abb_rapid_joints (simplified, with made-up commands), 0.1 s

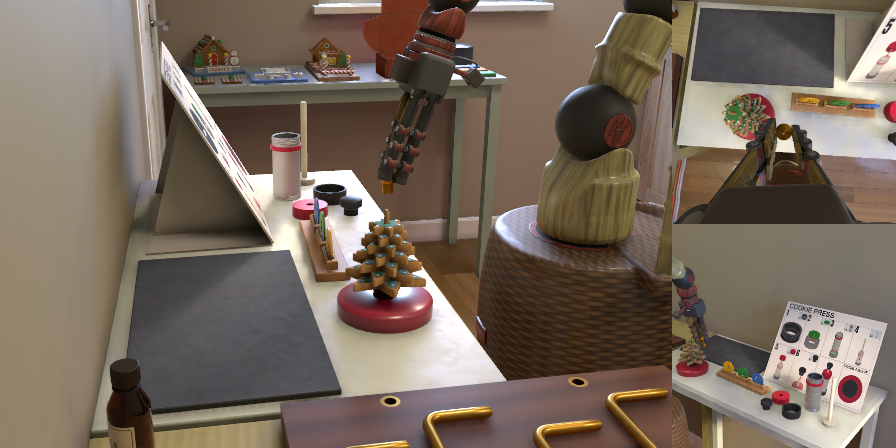R joints -13 -25 17 135 -2 35 3, 382 78 194, 32 5 -95, 20 -98 1, 24. Torso joints 225. Camera 563 1211 512, -8 -94 -34, -100 8 0
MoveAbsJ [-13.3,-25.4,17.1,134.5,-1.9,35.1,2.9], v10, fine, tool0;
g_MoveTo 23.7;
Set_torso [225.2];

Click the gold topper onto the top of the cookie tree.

MoveAbsJ [-21.9,-23.0,16.3,130.7,-5.3,37.7,13.7], v400, fine, tool0;
g_MoveTo 1.0;
